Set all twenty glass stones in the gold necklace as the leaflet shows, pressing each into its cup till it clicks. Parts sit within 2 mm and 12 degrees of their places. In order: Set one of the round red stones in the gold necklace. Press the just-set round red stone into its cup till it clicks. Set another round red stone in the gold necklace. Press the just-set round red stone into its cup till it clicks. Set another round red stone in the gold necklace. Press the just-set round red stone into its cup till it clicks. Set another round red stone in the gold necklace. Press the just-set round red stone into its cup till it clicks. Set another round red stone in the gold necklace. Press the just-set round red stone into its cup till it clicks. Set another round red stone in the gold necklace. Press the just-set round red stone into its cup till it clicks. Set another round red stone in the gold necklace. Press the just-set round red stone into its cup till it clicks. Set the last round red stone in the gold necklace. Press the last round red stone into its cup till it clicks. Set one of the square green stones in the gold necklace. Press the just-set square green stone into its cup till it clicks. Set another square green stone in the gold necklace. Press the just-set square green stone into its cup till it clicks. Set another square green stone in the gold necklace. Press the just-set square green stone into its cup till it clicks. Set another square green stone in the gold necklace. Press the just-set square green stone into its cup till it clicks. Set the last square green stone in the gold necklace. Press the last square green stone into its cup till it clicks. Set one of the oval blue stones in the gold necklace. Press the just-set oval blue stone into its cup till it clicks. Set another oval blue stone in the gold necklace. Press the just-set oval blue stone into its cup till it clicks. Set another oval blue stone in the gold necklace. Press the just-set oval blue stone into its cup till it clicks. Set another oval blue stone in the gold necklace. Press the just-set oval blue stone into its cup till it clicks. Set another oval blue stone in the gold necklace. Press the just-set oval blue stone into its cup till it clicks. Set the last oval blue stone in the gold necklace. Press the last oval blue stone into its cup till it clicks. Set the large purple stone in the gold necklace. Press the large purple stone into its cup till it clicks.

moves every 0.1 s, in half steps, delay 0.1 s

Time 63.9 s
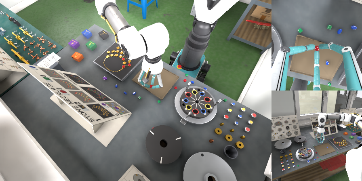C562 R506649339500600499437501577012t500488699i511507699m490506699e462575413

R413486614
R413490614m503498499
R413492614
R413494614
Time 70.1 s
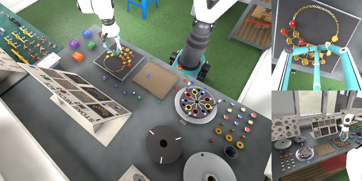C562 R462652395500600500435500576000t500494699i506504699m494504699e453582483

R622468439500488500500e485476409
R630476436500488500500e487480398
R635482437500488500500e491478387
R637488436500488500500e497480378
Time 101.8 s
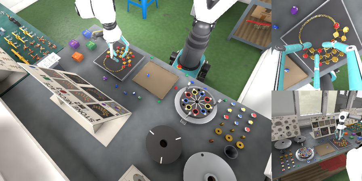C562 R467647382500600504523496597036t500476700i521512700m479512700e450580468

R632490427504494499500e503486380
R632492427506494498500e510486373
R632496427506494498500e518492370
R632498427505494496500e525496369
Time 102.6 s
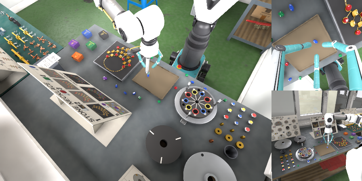C562 R508646359501600509516491598036t500476700i521512700m479512700e456577427

R630518426504494499500
R623526431503494498500
R612532439503494498500
R587538453503494498500
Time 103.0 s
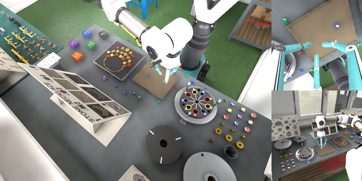C562 R528650348501599512513488598036t500476700i521512700m479512700e466578406

R561538467
R534528482
R517514492
R509504498
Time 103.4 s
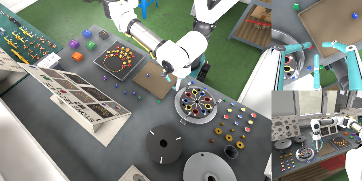C562 R537655343501599514510486598036t500476700i521512700m479512700e474581396

hold
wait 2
R503512500
R503524500
R501528502
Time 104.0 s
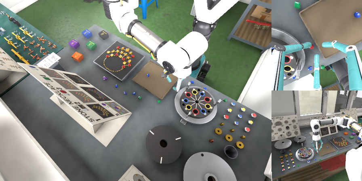C562 R538656342502599514510486599036t500476700i521512700m479512700e474582395

R503524500
R508514507
R514506512
R520502517
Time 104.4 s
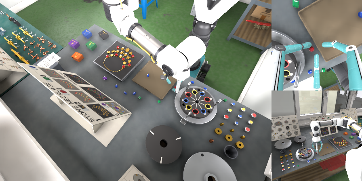C562 R538660343502599514510486599036t500476700i521512700m479512700e474584395

R522498519
R522498519
R522498519
R522498519
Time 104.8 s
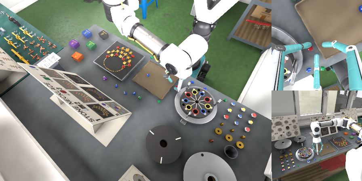C562 R541661345501599513510486599036t500476700i521512700m479512700e474584395

R522498519
R514494512
R508488507
R503472500
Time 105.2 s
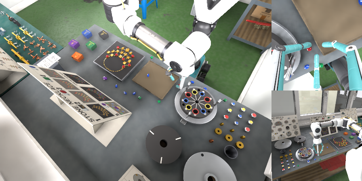C562 R543661348501599513510486599036t500476700i521512700m479512700e474584395

R502460499
R502462499
hold
hold
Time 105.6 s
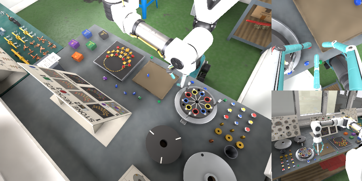C562 R544656348502599513510486599036t500476700i521512700m479512700e474582395

hold
hold
R504498499498506501500t500504500i497498500m503499500
R506498498497514502500t500506500i495497500m505497500
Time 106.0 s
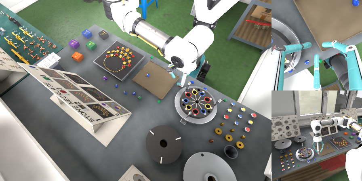C562 R543655348502599514510486599036t500476700i521512700m479512700e474582395

R508498494495522504500e500490500
R510498493494528505500t500507498i492496498m508495498
R513500490492532506500t500500499i499500500m501500500
R514500489491536504500t500498500
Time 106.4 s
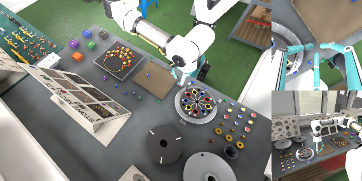C562 R544655347501599511522489597018t500485699i513508699m487508699e475580395

R513500488491538504500t500497501
R513502488490538503500
R513504488490536503500
R513504490490534503500
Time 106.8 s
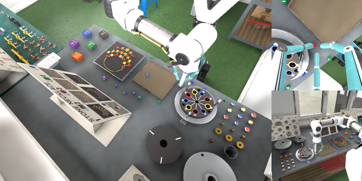C562 R546655344501600506541495591024t500481699i515509700m484509700e475579394

R510504493491532502500
R508504497492528503500
hold
hold
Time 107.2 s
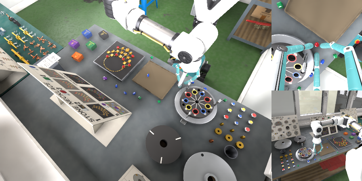C562 R547656343500600501556499583024t500482699i515509700m484509700e475579394

hold
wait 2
R501512502
R501524502
R501532502
